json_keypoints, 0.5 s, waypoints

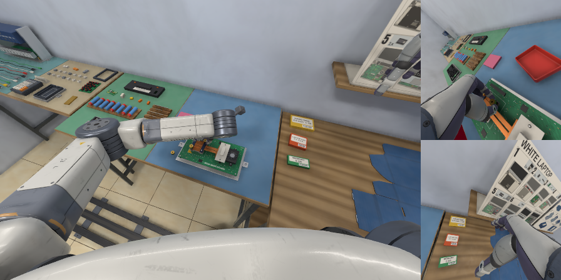R 410 -449 366, 0 0 -100, 62 -79 0, 96, tips 15 -12 123, 21 106 124, 4 106 125, -13 107 122, -28 104 102. L 497 -18 59, 1 -2 -100, -78 -63 1, 3, tips 14 -34 124, 16 -59 126, 7 -45 63, -10 -42 56, -22 -41 51. Base. Head -5 54. Camera 123 -6 574, 59 -5 -81, -9 -100 0
{"right": {"points": [410.2, -449.5, 486.4, 374.5, -403.8, 366.4, 446.1, -495.0, 366.4], "thumb": [15.0, -12.0, 123.1], "index": [21.1, 105.6, 124.2], "middle": [4.0, 106.3, 125.3], "ring": [-12.5, 106.7, 121.6], "little": [-28.1, 104.4, 102.2]}, "left": {"points": [496.6, -16.5, 178.5, 488.6, -25.6, 58.6, 506.1, -11.4, 58.5], "thumb": [14.1, -34.3, 124.0], "index": [16.4, -58.8, 125.7], "middle": [6.7, -44.8, 63.0], "ring": [-9.9, -42.3, 55.8], "little": [-22.1, -41.5, 51.0]}, "base": [0.0, 0.0, 0.000], "head": [-0.089, 0.941]}

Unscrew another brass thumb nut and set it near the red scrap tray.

{"right": {"points": [410.2, -449.9, 486.4, 374.5, -404.2, 366.4, 446.1, -495.4, 366.4]}, "left": {"points": [496.5, -17.8, 179.4, 493.2, -30.7, 59.4, 501.7, -5.5, 59.4], "thumb": [13.6, -30.9, 124.2], "index": [16.0, -62.1, 125.8], "middle": [6.7, -44.9, 63.0], "ring": [-10.0, -42.5, 55.6], "little": [-21.7, -41.5, 50.9]}, "base": [0.0, 0.1, 0.000]}
